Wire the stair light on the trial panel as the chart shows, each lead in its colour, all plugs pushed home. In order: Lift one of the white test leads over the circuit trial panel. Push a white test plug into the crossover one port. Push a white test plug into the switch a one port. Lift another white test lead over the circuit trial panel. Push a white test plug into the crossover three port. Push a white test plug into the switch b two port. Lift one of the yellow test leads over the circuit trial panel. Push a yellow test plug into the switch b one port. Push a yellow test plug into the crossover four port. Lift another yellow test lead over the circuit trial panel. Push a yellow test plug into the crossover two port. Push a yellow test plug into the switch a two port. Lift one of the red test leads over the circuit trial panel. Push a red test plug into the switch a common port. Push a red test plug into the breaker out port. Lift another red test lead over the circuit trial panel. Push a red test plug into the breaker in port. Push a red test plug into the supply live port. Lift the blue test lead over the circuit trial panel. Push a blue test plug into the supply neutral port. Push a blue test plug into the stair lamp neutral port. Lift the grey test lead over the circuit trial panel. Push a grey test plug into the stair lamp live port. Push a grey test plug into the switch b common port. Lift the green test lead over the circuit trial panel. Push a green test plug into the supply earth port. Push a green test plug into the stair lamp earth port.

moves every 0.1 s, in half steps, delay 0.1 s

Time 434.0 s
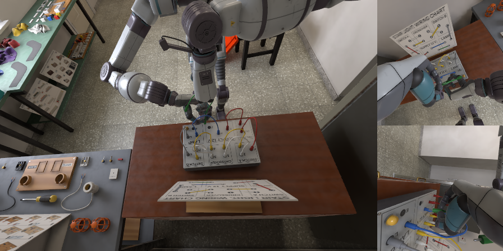C560 R492668344552552432580498560000t524542633i529567635m509554580e361665432 L490623347489587548482451585000t523451634i528436636m509444578e600564383

R516530502506486484500 L522550500e522518504
R510528502502492490500 L518538502
R504526502 L514526500
R500516502500500500500 L506514500
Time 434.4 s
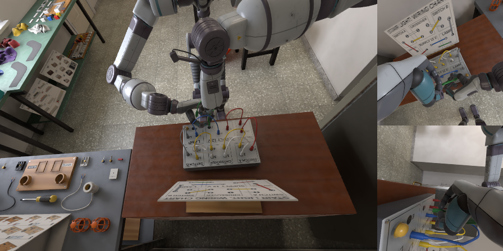C560 R495674344563548439574488566000t524542633i529567635m509556579e366671435 L494632347489587548482450585000t523451634i528436636m509444578e604568384

hold
hold
hold
R500504500
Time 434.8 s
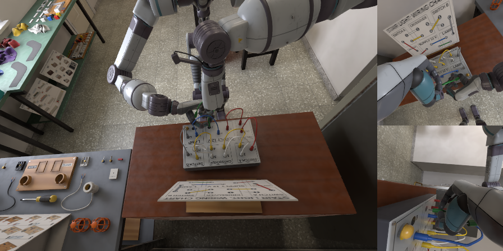C560 R495676345563548439574488566000t524542633i529567635m509556579e366672436 L495633347489587548482450585000t523451634i528436636m509444578e605569384

R502506502
R502510502
R500510500
R500510500
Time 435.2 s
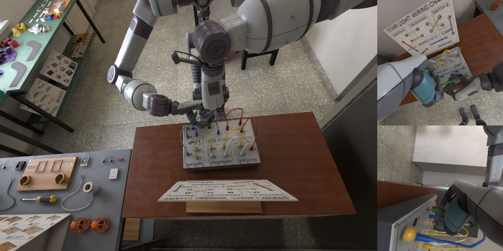C560 R495677345562548439574488566000t524542633i529567635m509556579e366673436 L495633347489587548482450585000t523451634i528436636m509444578e605569384

R500508500
R500508500
hold
hold
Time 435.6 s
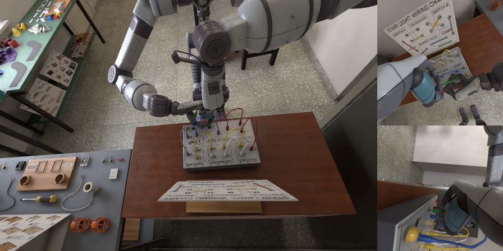C560 R495678345563548439574488566000t523542633i529567635m509556579e367673436 L495633347489587548482451585000t523451634i528436636m509444578e605569384

R500500500e496492498
R500492500
R500488500
hold
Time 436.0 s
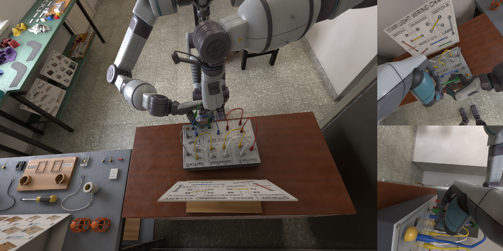C560 R495677345562549439574488566000t523542633i529567635m509556579e366672436 L495633347489587548482450585000t523451634i528436636m509444578e605569384

R504498498
R506502498
R506506498t504517491
R502508500
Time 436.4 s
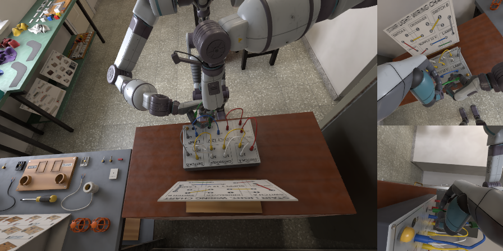C560 R496677345562548439574488566000t523542633i529567635m509556579e366672435 L495633347489587548482450585000t523451634i528436636m509444578e605569384

R500510500
R500510500
R500508500
hold
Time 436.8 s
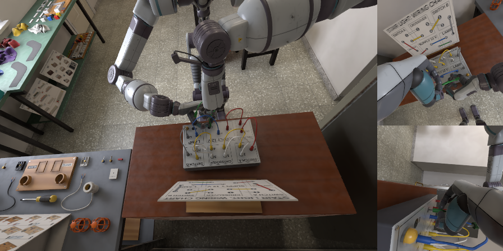C560 R496678345563548439574488566000t523542633i529567635m509556579e367673436 L495633347489587548482451585000t523451634i528436636m509444578e605569384

hold
R500500500
R500492500
R500490500
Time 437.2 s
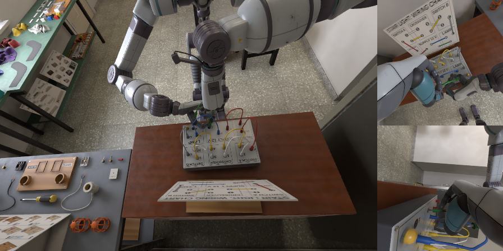C560 R496678345562549439574488566000t524542633i529567635m509556579e367673436 L495633347489587548482450585000t523451634i528436636m509444578e605569384

R498490500
R496496502
R494500502
R494502502
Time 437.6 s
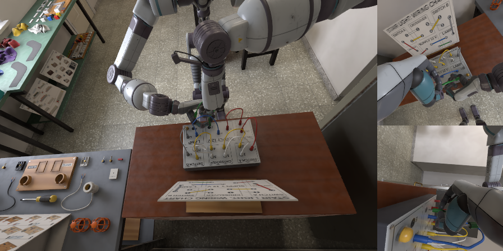C560 R496676345562548439574488566000t524542633i529567635m509556579e366672436 L495633347489587548482450585000t523451634i528436636m509444578e605569384

R494502500
R496506500
R498508500
R500510502
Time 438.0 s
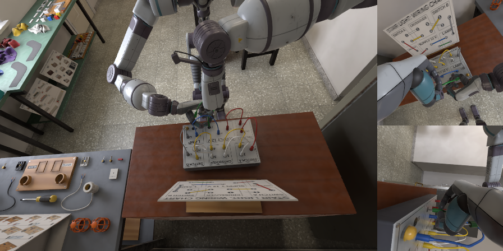C560 R494677345562548439574488566000t524542633i529567635m509556579e366672436 L495633347489587548482450585000t523451634i528436636m509444578e605569384

R500510502
Rt505517491i502486492
hold
hold
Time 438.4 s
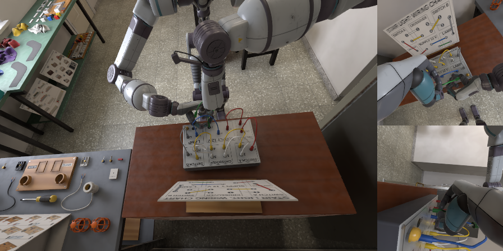C560 R494678345562548439574488566000t524542633i528567635m509556579e366673437 L495633347489587548482450585000t523451634i528436636m509444578e605569384

hold
R502504498504500502500
R502508494508500504500
R502510494510500504500
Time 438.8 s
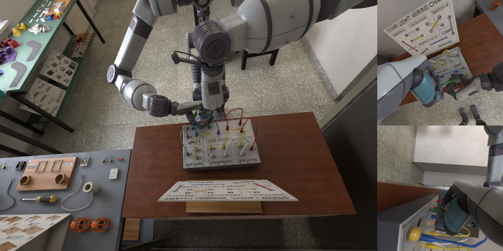C560 R494679345562550439574488566000t524542633i528567635m509556579e366672437 L495633347489587548482450585000t523451634i528436636m509444578e605569384

R502512494510500504500
R502514494506506500500
R502518496504512498500
R500520498504522496500
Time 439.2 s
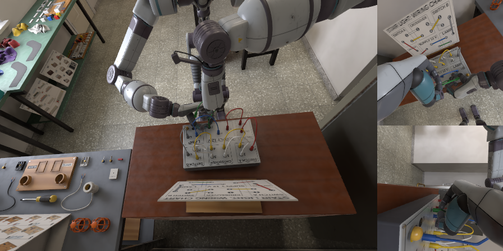C560 R495680344560554441576486563000t524542633i528567635m509556579e367672434 L495633347489587548482450585000t523451634i528436636m509444578e605569384

R500522498504526496500e485502526
R500522498502510498500t503516493i503485491
R500522496502490498500
R498518494500478498500
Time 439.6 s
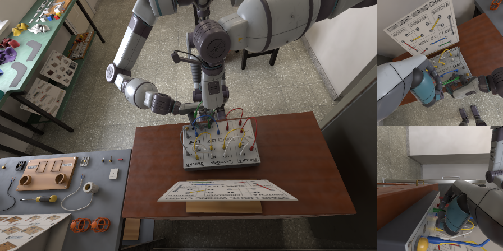C560 R494682344554554436582483555000t523543633i528567635m509556579e364672438 L495633347489587548482451585000t523451634i528436636m509444578e605569384

R498518494500478498500
R500516494500486500500
hold
R502516494500498500500
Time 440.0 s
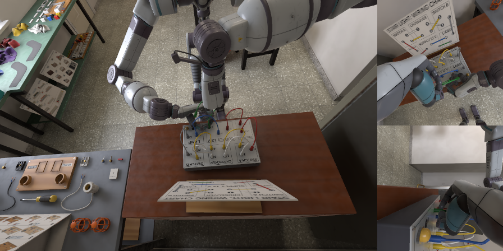C560 R494682345562554443574483564000t522543632i528568636m509556579e367672435 L495633347489587548482451585000t523451634i528436636m509444578e605569384

hold
hold
R500508498t504511495i502488493
R500500500t501504499i500495498
R500500500t500500499i499500500
